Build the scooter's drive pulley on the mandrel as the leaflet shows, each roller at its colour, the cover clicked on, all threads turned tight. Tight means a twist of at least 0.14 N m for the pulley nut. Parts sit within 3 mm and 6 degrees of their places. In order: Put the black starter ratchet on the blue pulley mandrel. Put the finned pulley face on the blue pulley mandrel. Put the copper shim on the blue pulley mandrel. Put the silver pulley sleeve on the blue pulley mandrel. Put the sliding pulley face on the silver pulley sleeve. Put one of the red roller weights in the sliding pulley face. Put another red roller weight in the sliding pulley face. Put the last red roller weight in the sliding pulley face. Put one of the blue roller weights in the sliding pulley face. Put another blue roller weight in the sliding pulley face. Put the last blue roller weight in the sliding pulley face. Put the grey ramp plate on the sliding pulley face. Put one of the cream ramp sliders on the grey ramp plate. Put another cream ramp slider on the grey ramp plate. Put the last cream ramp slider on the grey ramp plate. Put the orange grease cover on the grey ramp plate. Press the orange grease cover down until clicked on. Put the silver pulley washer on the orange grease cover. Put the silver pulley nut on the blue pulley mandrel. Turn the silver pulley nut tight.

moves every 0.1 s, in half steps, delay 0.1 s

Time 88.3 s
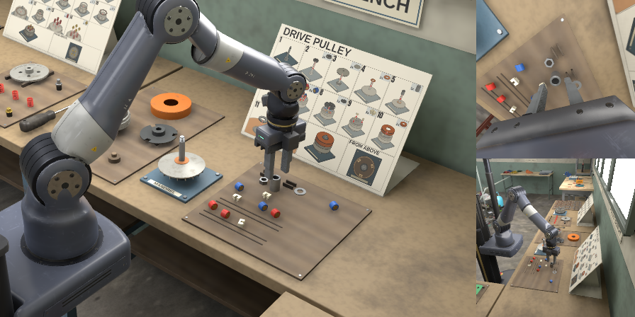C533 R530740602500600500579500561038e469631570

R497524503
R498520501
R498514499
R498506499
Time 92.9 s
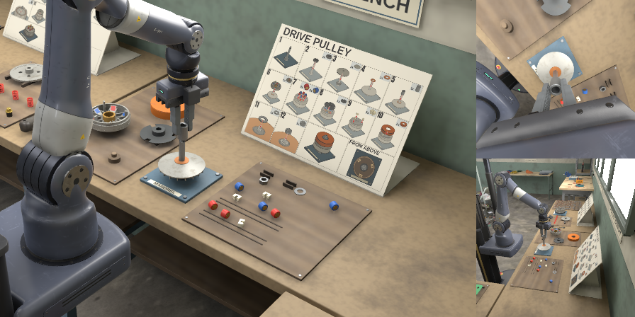C533 R475719612500600500579500562023e430613558

R498538499498500499500
R498548501
R498552501
R498540499
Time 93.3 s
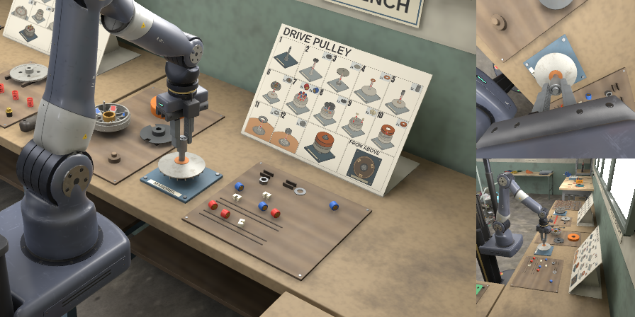C533 R475730612500600499579501562023e435615565

R498524499
R498510501
R498504501498500499500
hold
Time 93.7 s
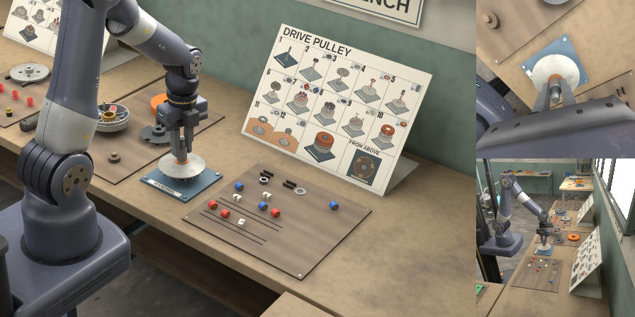C533 R475733612500600498579501562023e437615567

hold
R498500501500500500514
hold
hold
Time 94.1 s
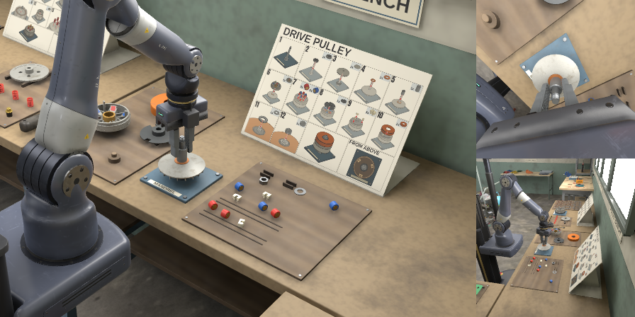C533 R475733612500600498579501562032e437615567

hold
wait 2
R500494500
R498482501
R494462505
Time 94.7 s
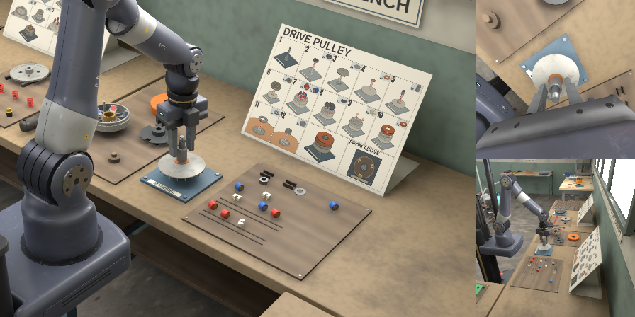C533 R475732612500600498579501562037e436615566

R488446511500502500508
R471448529
R452462549500504500500
R433478572500508500500
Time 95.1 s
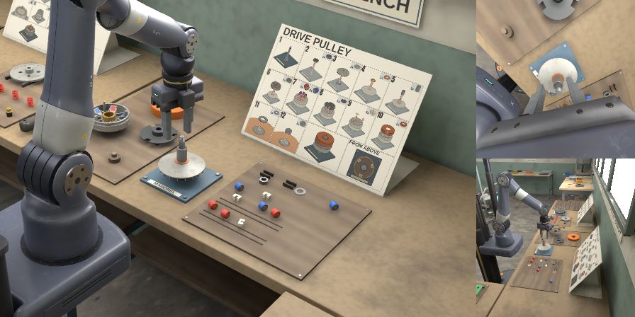C533 R469721618500600498580501560045e431613562

R418494587502510501500
R409500596502510501500
R406502602502512501500
R401502604502512501500
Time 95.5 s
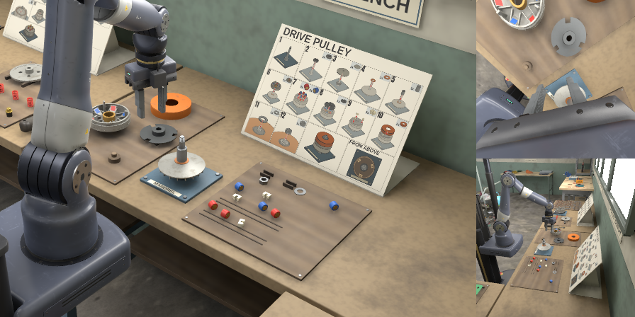C533 R451720638500600499584500554045e427616572

R403502603502512501500
R412502595502510501500
R421504583502510501500
R440506564502508501500
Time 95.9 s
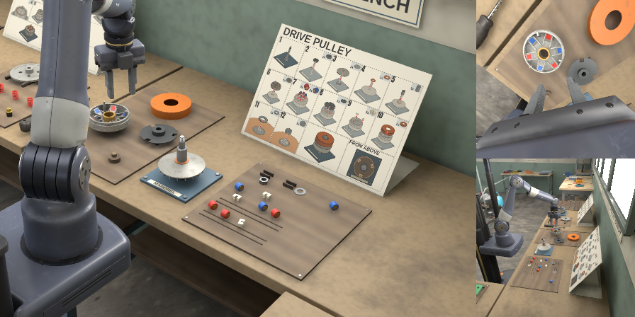C533 R431720658500600500588500547045e422621585

R459510542
R476526524
R491542510
R497552503500502500500
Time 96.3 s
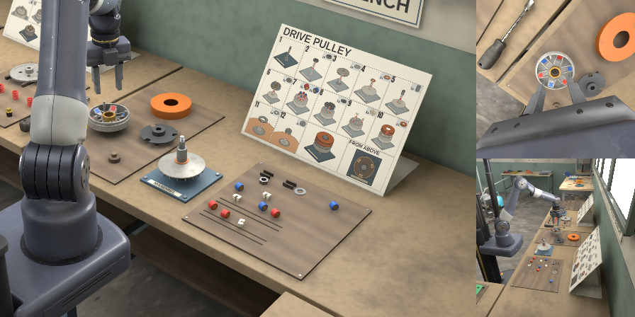C533 R426724664500600500589500545045e421624591

R498554501
R498540499
R500524500
hold
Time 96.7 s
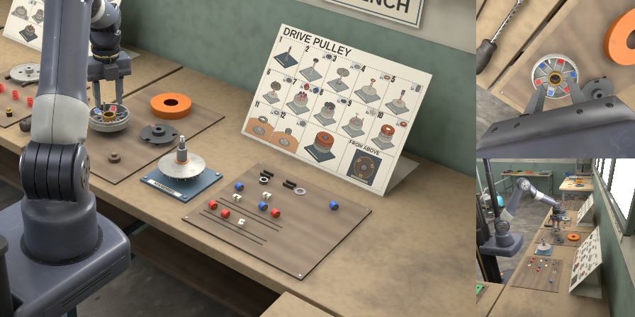C533 R426734664500600500590500545045e421627596

hold
R498500499
hold
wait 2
R496512501
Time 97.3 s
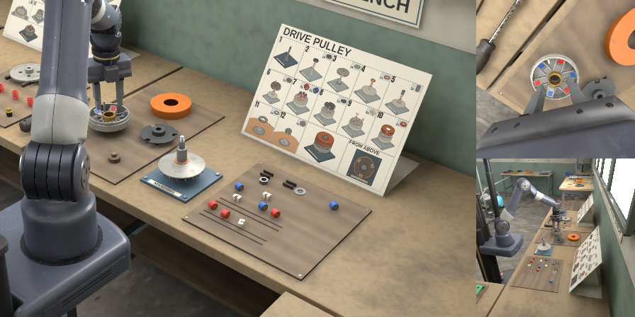C533 R426734664500600500590500545045e421627596

R494524500500498500500
R496528499
R498526499
R498522499
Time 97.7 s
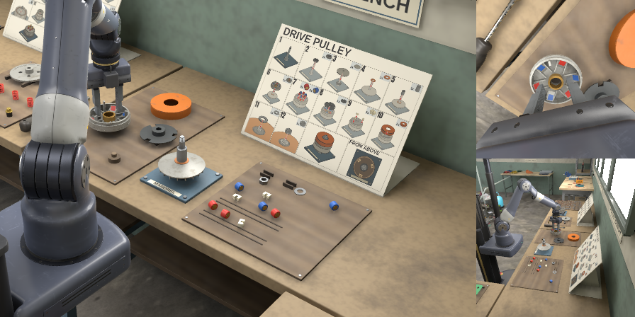C533 R425739664500600500589500545045e421629598

R498516499
hold
R498504501
R498502501500500500478
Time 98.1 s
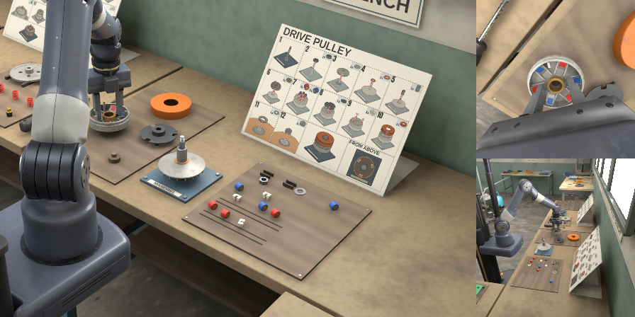C533 R425741664500600500589500545045e421630599

hold
hold
hold
hold
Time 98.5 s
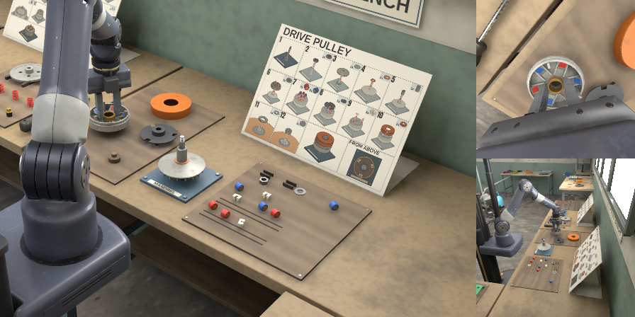C533 R425741664500600500589500545032e421630599

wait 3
R498498499
R498492499
R498478499
R500464500
R509444490
R521428479
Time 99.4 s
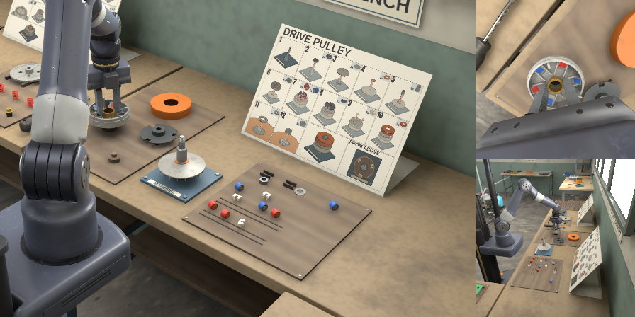C533 R425737664500600500589500545032e421628597

R537422459
R555418439
R573428421
R582442411
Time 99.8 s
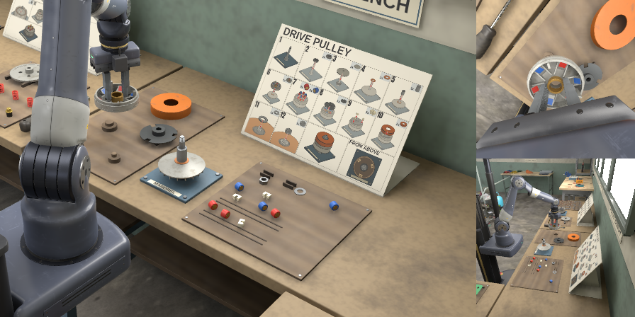C533 R434721655500600500589500545032e423620583

R588458405
R591472402498500499500
R591488404
R588496407
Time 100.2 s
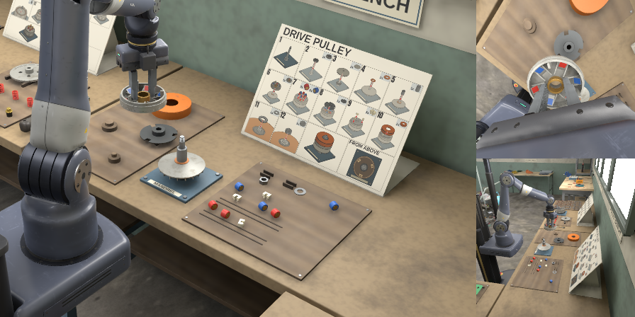C533 R455711632499600500589500545032e427613562

R579500415
R567500426
R549500446
R533500466
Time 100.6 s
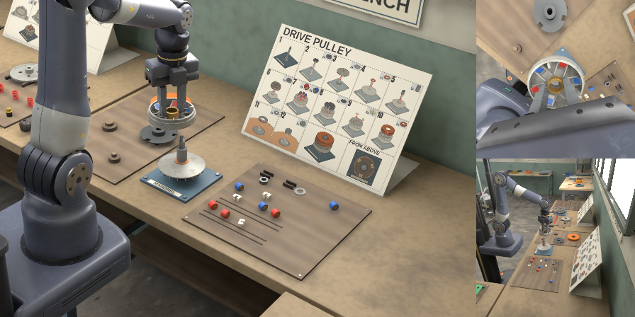C533 R470710616500600500589500545032e427612556

R515504486
R504508495
R500510500
R500510500
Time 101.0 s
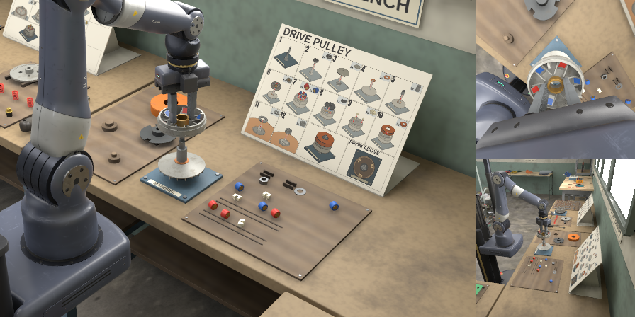C533 R475712612500600500589500545032e428612556

R498510501
R498508501
R498506501
hold
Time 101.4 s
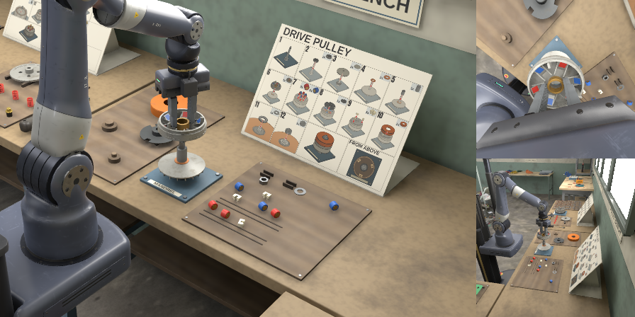C533 R475714612500600500589500545032e429612556

hold
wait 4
R498508499
R498518499
R498522499
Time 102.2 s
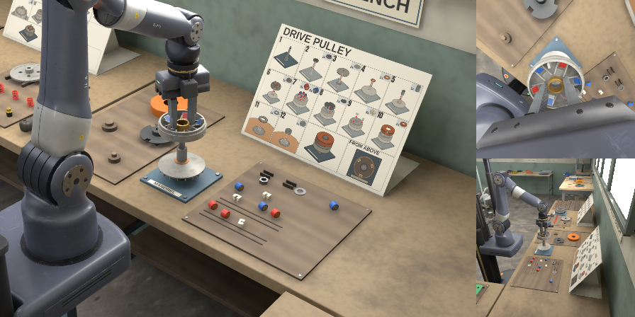C533 R475715612500600500589500545032e429612557

R498520499
R498524499
R498526501
R498526501
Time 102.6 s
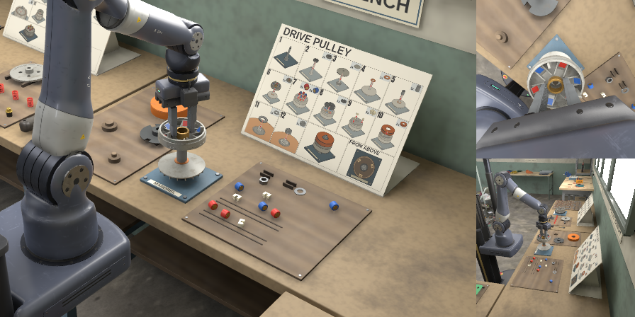C533 R475720611500600500589500545032e431613559

R498526499
R498532499
R498536501
R498530501
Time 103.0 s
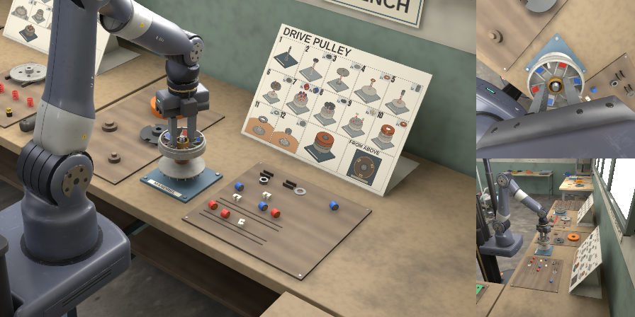C533 R475728611500600499589500545032e435614564

R498518499
R498508499
hold
hold
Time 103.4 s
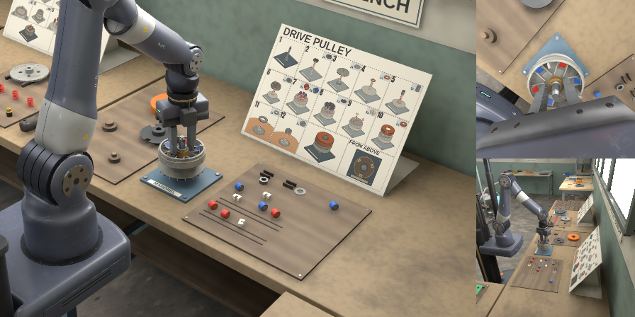C533 R475732611500600500589500545032e436615565

hold
R498500501500500500513
hold
hold
hold
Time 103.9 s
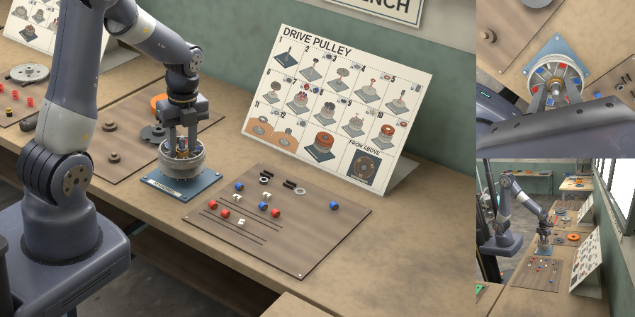C533 R475732611500600500589500545042e436615565

hold
hold
R498496499
R500490500
R500474500
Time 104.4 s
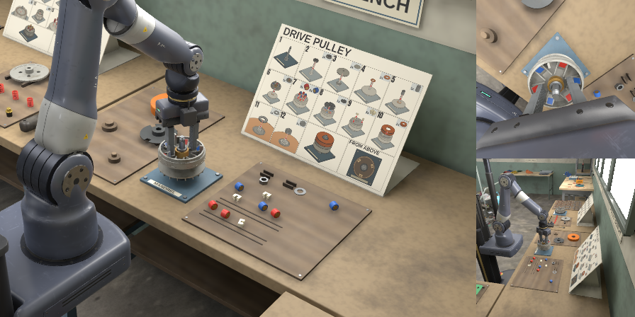C533 R475731611500600500589500545045e436615565

R498458499500502500500
R502442494500510500500
R508438486500524500480
R519448472500544500500
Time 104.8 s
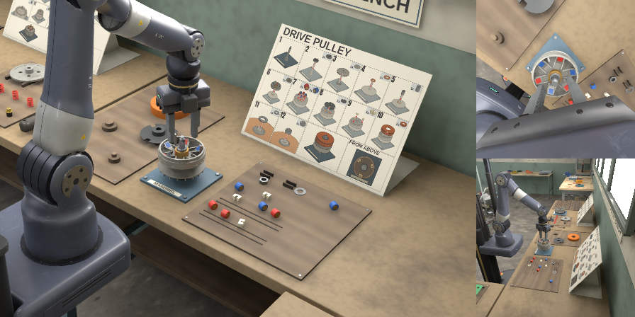C533 R476719610500600500593500537040e430612558

R526464460498562499500
R536480448498582499500
R541492439500594500500
R542502433500602500500
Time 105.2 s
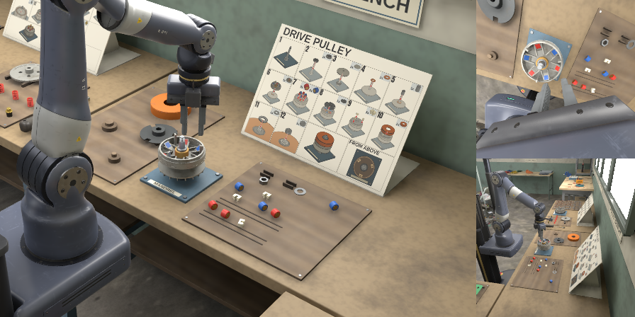C533 R484714598499600500598501480025e429611552

R542510435499600498500
R538524440499590498500
R531538453498574499500
R523558465498556499500
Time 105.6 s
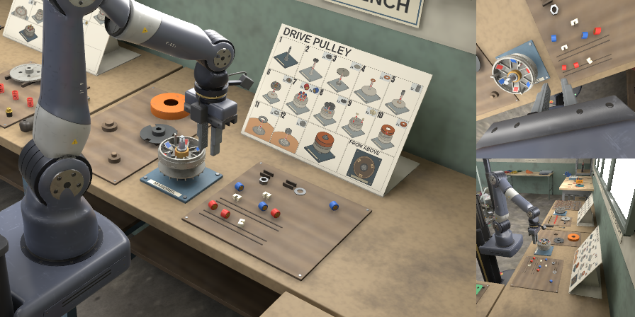C533 R493719586499600500564501423025e432612551

R513572477501536498500
R505576489501518498500
R501578496
R498564499
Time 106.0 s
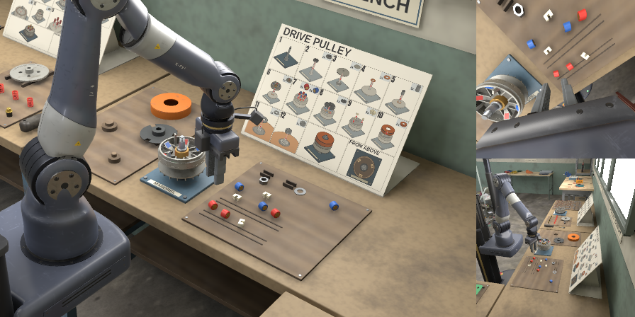C533 R495735582500600500550500413025e443615556

R498546501
R498528501
R498516501
hold
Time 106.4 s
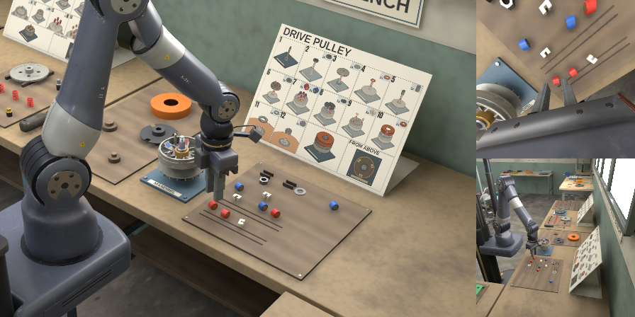C533 R495742582500600500550500413025e448617559

hold
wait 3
R498512499500502500500
R498522499
R498522499
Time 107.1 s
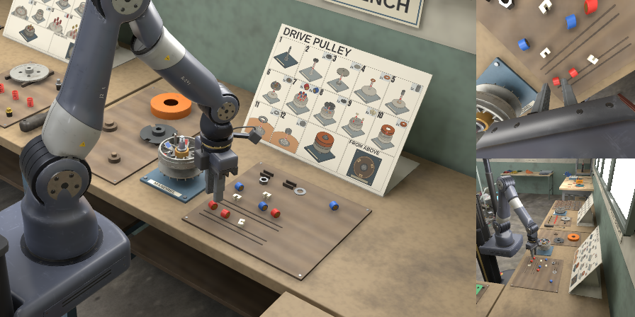C533 R495744582500600500549500413025e450618560

R498514499
R499508502
hold
hold
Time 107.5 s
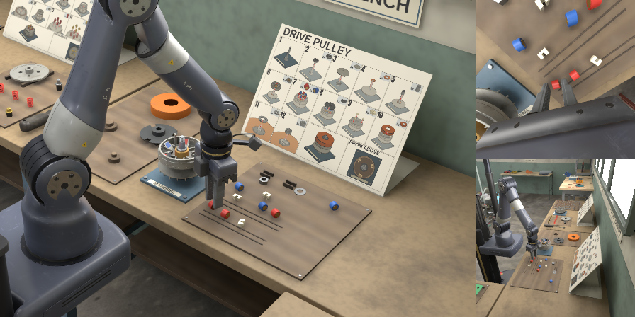C533 R495747582500600500549500413025e452619561

R498500499500500500485
hold
hold
hold
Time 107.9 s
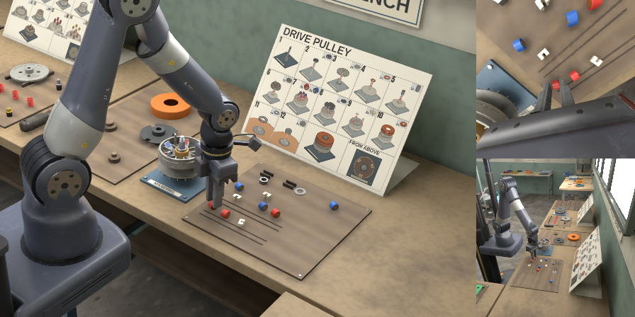C533 R495747582500600500549500413014e452619561

R498500501500500500495
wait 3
R498494499
R498484501
R494460505
